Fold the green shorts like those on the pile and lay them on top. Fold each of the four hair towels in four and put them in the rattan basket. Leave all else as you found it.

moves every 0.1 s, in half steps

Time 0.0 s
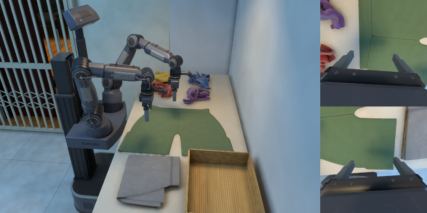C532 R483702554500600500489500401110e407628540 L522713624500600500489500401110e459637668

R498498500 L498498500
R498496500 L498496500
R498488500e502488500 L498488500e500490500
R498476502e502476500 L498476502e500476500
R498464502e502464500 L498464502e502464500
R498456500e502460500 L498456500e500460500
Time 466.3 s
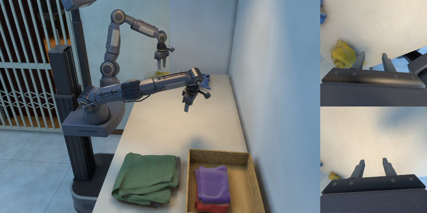C532 R536698565491594533450525417050e466648524 L500697701499600500442499419048e430604694

R467502526520520520500e498520480 L488502538502482500500
R469502526520520520500 L488500538502482500500
R469504526521520522500 L490500537500480498500
R469504526521522522500 L490500539500480498500
R469502526522520520500 L488500540500480500500
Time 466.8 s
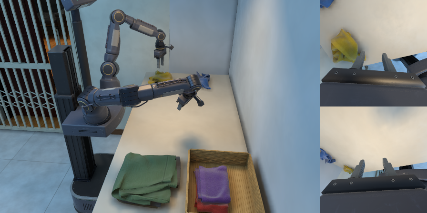C532 R528699572482583552431527433050e464652518 L498698711500600500457500410048e429604695

R469502526522520520500 L488500538500480500500
R470502523520520520500 L488500536500482500500
R471500525520522520500 L488500540500482500500
R471500525522522520500 L488502540500480500500
R471500525522520520500 L490502537500480500500
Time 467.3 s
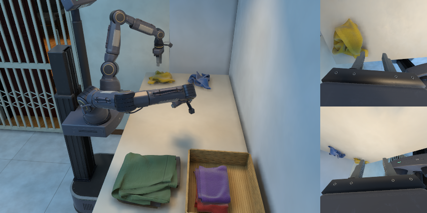C532 R521699579480568571415524453050e460655511 L495698721500600500473500404048e429605696

R472502523520520520500e483524472 L490500537500480500500
R472500523520520520500e481526470 L490500537502482500500
R470500523523520522500 L488500538502482500500
R472500523523520522500 L488502538500480500500
R472500523520520520500 L488502538500480500497
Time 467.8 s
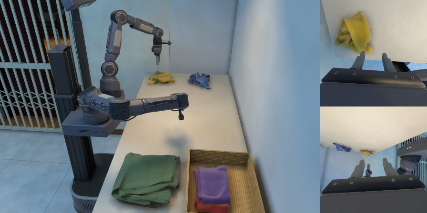C532 R515700585484550585405514473050e454661503 L493699731500600500490500400048e431605696

R474500523520520520500 L488500538500482500500
R472500523520520520500 L488500538500482500500
R474500521520520520500 L490500537500480498500
R476500521520520518500 L490500535500482500500
R483500512513512511500 L492500523500488500500
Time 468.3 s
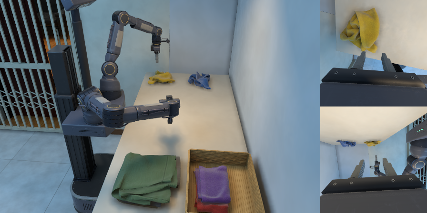C532 R508700590493532594400501492050e447666497 L491699740500600500507500400045e434607698

hold
R498498500
R500498500500500500500 L498498500
L496500500502502500500
L490516497502514500500
L481534494500528500500
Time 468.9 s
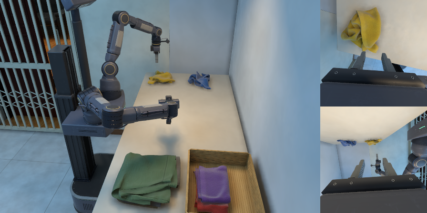C532 R508700591493531595400500492050e446667496 L490700741500600500504500400045e434607698

L477544492500534500500
L475546493500536498500
L475544493502534498500
L475542495502534500500
L477542494500536500500
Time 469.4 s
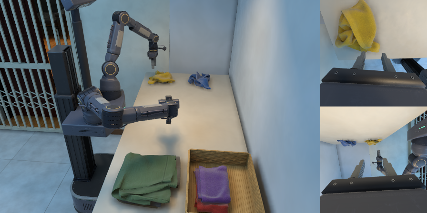C532 R508700591493531595400500492050e446667496 L484712739500600501474501404045e434607699

L477546492500536500500
L475544493500534500500
L475544493502534500500
L477544492502534498500
L477544492500534498497
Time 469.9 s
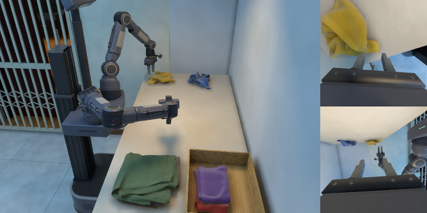C532 R508700591493531595400500492050e446667496 L479724737501600501445502417045e436609702

L477544492500534500500
L475544495500536500500
L475544495502536500500
L477542494502532500500
L485536496500520500500
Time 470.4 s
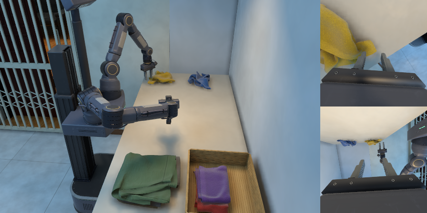C532 R508700591493531595400500492050e446667496 L473736736501600501422502438042e439612706

L494530499500508500500
L498528500
L498528498
L498526500
L498524500
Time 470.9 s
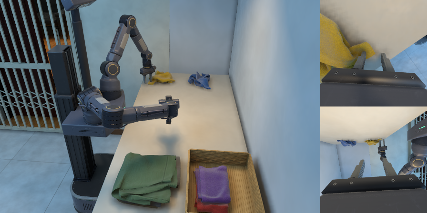C532 R508700591493531595400500492050e446667496 L472743735501600501420502441042e444616709

L500516500
hold
hold
L498500500500500500493
hold
hold
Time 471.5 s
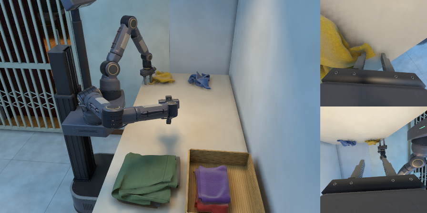C532 R508700591493531595400500492050e446667496 L472745736502600502420502441040e445617710

hold
L500500500500500500493
L502500502
L504500504500500500493
L505500506500500498500
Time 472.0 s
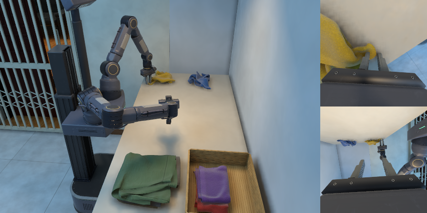C532 R508700591493531595400500492050e446667496 L473745736502600502420503441021e445617710

L505500506500500498493
L505500506
L505500506502500498495
L505500506
L504500504502500498495
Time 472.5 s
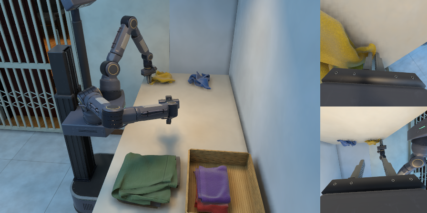C532 R508700591493531595400500492050e446667496 L475745737504600502420504441007e445618711

L504500504504500498500
hold
L500500500502500498500
L498500500
hold
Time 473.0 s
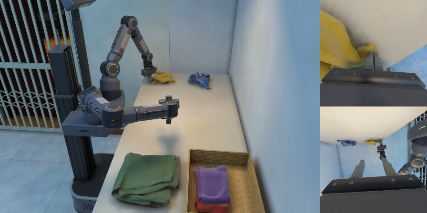C532 R508700591493531595400500492050e446667496 L476745738505600504420507441002e445618710

hold
hold
L506474483500496500500
L513446468500492498500
L517428458502490498500
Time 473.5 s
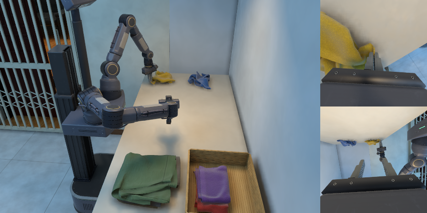C532 R508700591493531595400500492050e446667496 L477738734506600505422508438002e443614707

L517430458502490498500
L521426455502484496500
L525418451499476494500
L528410447499472494500
L529412449500472496500
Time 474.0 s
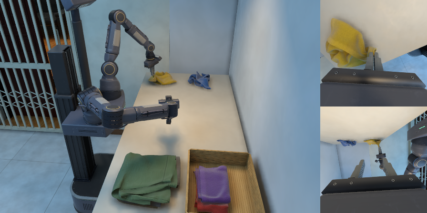C532 R508700591493531595400500492050e446667496 L484718721509599507435511425002e428605697

L529412449499472494500
L529412449497470494500
L527414449497470494500
L529414449499472494500
L527412449499472494500
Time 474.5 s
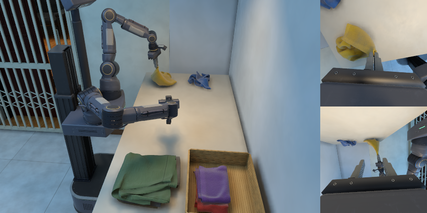C532 R508700591493531595400500492050e446667496 L492695708512599509456514411002e415603696

L527414451497470494500
L521420455493468495500
L516426460489468495500
L512430462486468498500
L510432465486468498500
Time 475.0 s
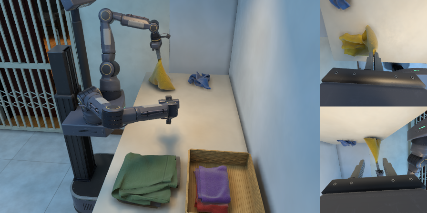C532 R508700591493531595400500492050e446667496 L496676697513599505483507402002e411603697

L512432464486468498500
L512430464485466496500
L512430464485466496500
L512430464485468496500
L512430464486468498500
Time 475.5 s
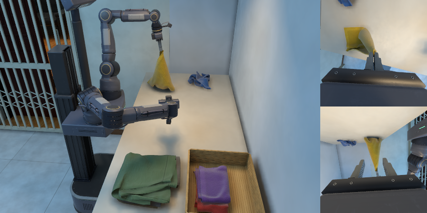C532 R508700591493531595400500492050e446667496 L500658688516599497512495401002e412603697

L512432464488468497500
L512432464487466495500
L512430464485468496500
L512428464485466496500
L512434466486468498500
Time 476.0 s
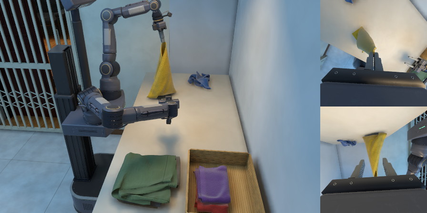C532 R508700591493531595400500492050e446667496 L504640678521597491541483410002e416603696

L507446473486472502500
L502460480484476504500
L498470482483478506500
L498472482483480506500
L498470482483480508500
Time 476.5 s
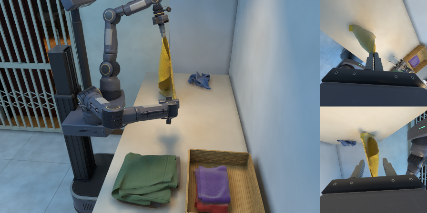C532 R508700591493531595400500492050e446667496 L504630673519596481559473424002e420603694

L498468482483478508500
L498470484485478508500
L498470484485480506500
L500470482483480506500
L500468482483478508500
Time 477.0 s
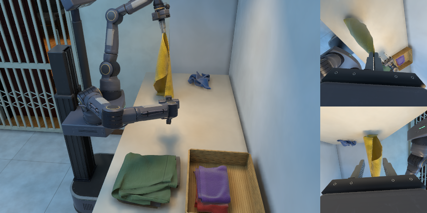C532 R508700591493531595400500492050e446667496 L505623668517594471574468441002e424603693

L500468482483478508500
L500468482483478508500
L498468482483478506500
L498468482485480506500
L498468482483480506500
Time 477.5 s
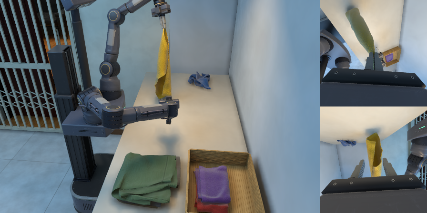C532 R508700591493531595400500492050e446667496 L505614663518590461586466461002e428603691

L500472484485480508500
L499480492490486505500
hold
hold
hold
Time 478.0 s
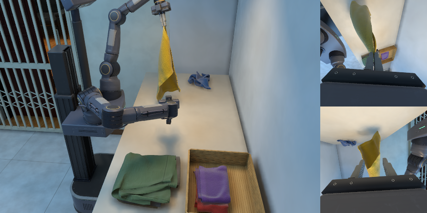C532 R508700591493531595400500492050e446667496 L505611661518588457589467470002e429603690

hold
hold
hold
L496500502
hold
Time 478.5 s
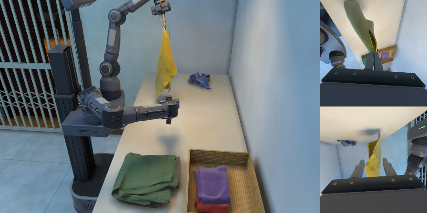C532 R508700590493531595400500492050e446667496 L505612662518588457589467470002e429603691

hold
hold
L498498500
hold
hold
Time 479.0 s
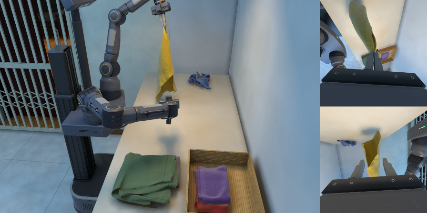C532 R508700590493531595400500492050e446667496 L505612662518588457589467470002e429603691

hold
hold
hold
hold
hold
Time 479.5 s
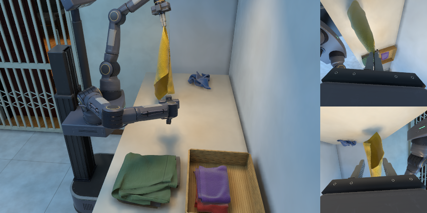C532 R508700591493531595400500492050e446667496 L505612661518588457589467470002e429603691

hold
hold
hold
hold
hold
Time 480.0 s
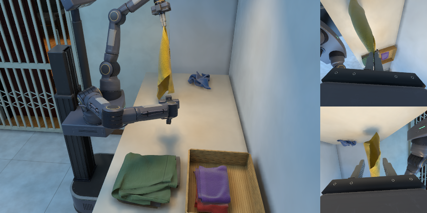C532 R508700591493531595400500492050e446667496 L505612661518588457589467470002e429603691

hold
hold
hold
hold
hold
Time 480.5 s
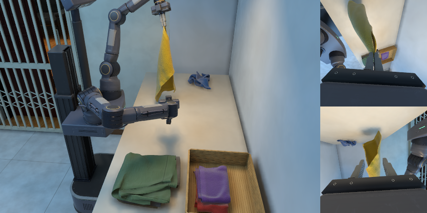C532 R508700591493531595400500492050e446667496 L505612661518588457589467470002e429603691

hold
hold
hold
hold
hold
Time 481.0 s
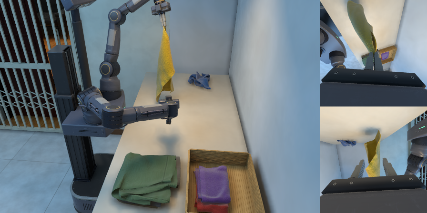C532 R508700591493531595400500492050e446667496 L505612661518588457589467470002e429603691

hold
hold
hold
hold
hold
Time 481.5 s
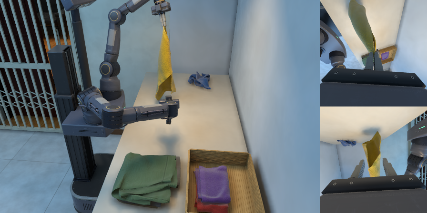C532 R508700591493531595400500492050e446667496 L505612661518588457589467470002e429603691

hold
hold
hold
hold
hold
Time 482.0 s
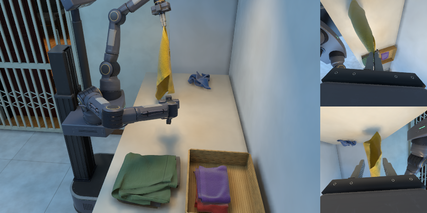C532 R508700591493531595400500492050e446667496 L505612661518588457589467470002e429603691

hold
hold
hold
hold
hold
